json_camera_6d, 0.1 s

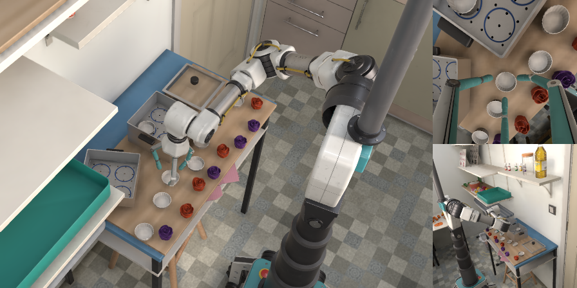R -148 91 1912, -16 57 81, 89 44 -14, 64, tips 0 -39 200, 33 19 199, -33 19 200. Base. Camera 1640, 8 -60 -79
{"arm": {"position": [-0.148, 0.091, 1.912], "rotation": [0.434, -0.697, 0.571, 0.887, 0.441, -0.136], "gripper": 0.064, "thumb": [0.000, -0.039, 0.200], "index": [0.033, 0.019, 0.199], "middle": [-0.033, 0.019, 0.200]}, "base": [0.000, 0.000, 0.000]}

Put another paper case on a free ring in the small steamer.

{"arm": {"position": [-0.149, 0.105, 1.931], "rotation": [0.435, -0.697, 0.571, 0.887, 0.442, -0.136], "gripper": 0.065, "thumb": [0.000, -0.039, 0.200], "index": [0.034, 0.020, 0.199], "middle": [-0.033, 0.019, 0.200]}, "base": [0.000, 0.000, 0.000]}
